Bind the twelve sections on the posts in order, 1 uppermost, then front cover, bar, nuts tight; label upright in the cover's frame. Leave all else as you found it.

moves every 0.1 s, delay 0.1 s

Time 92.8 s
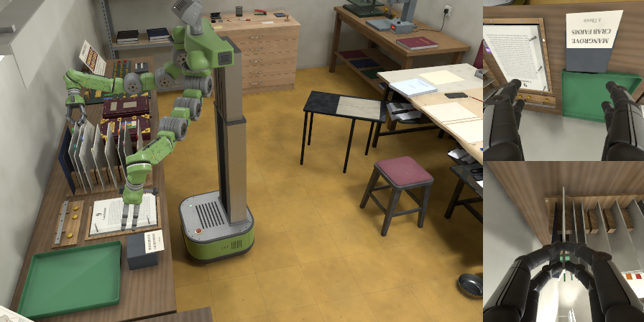C536 R284754682515571431598500521000t519493646i518507646m482508647r482492647e348726743 L391754514468594509518516403126t518574647i518426647m482426647r482574647e430704584

R501499501
Rr500505498
Rt499500500i500500499m500497498r500503498
Rt500496500i500504500m500502499r500498499
Rt500493501i500507501m500505500r500495500
Rm500506500r500495500
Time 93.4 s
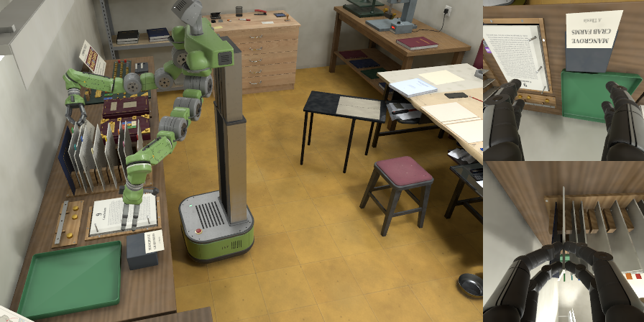C536 R284754682515571431598500521001t518491646i518509646m482509646r482490646e348726743 L391754514468594509518516403126t518574647i518426647m482426647r482574647e430704584

hold
R501500500m500502500
R503501493
R505503486
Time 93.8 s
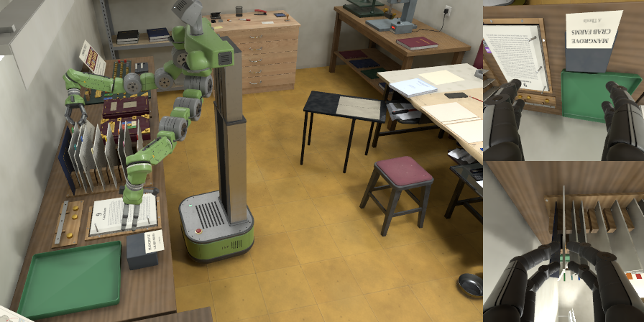C536 R284754681515571431598500521011t518486647i518513647m482514646r482486646e348726743 L391754514468594509518516403126t518574647i518426647m482426647r482574647e430704584

R506504483499499500500
R506503484
R504501491
hold
